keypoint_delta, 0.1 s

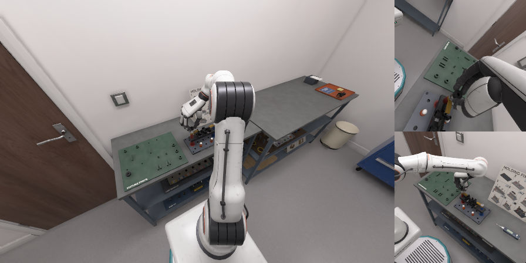R -34 563 607, -2 100 1, -92 -1 -39, 19, tips 21 46 176, 34 87 178, 8 86 177, -15 61 79, -31 59 72. Base. Head -28 45. Camera 745, 0 70 71, 100 0 0

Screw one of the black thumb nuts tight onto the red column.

R501501500484500494513500506t501511497i499493498m500496498r499500500l501500500 B500500500 E500500
